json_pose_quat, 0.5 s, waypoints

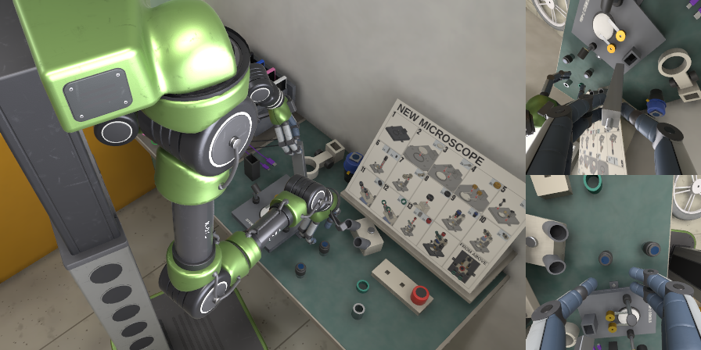R 403 -98 836, 0 1 -100, -98 -20 0, 44, tips 0 -31 146, 12 30 147, -12 30 147. L 441 104 947, 17 -52 -84, 67 69 -29, 15, tips 0 15 144, 12 -17 146, -12 -17 146. Base. Camera -59 -692 1991, 28 56 -78, 89 -45 0
{"right": {"position": [0.403, -0.098, 0.836], "rotation": [0.004, -0.775, 0.632, 0.005], "gripper": 0.044, "thumb": [0.000, -0.031, 0.146], "index": [0.012, 0.030, 0.147], "middle": [-0.012, 0.030, 0.147]}, "left": {"position": [0.441, 0.104, 0.947], "rotation": [0.178, 0.328, 0.901, -0.223], "gripper": 0.015, "thumb": [0.000, 0.015, 0.144], "index": [0.012, -0.017, 0.146], "middle": [-0.012, -0.017, 0.146]}, "base": [0.000, 0.000, 0.000]}

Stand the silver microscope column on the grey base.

{"right": {"position": [0.403, -0.097, 0.836], "rotation": [0.003, -0.773, 0.634, 0.004]}, "left": {"position": [0.447, 0.086, 0.932], "rotation": [0.095, 0.603, 0.785, -0.103], "gripper": 0.001, "thumb": [0.000, -0.010, 0.132], "index": [0.012, 0.009, 0.134], "middle": [-0.012, 0.008, 0.135]}}
